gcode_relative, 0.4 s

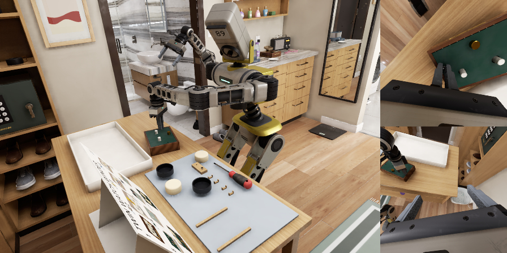R 266 -391 1155, 73 7 -68, 38 -86 33, 110. L 443 -108 878, 0 0 -100, 71 70 0, 7. Base. Camera 751 995 1408, -36 -83 -43, -90 43 -8

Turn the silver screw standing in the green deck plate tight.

T2 G91 G1 X0.0 Y0.0 Z1.0 A0.2 B0.0 C-2.7 S0.0
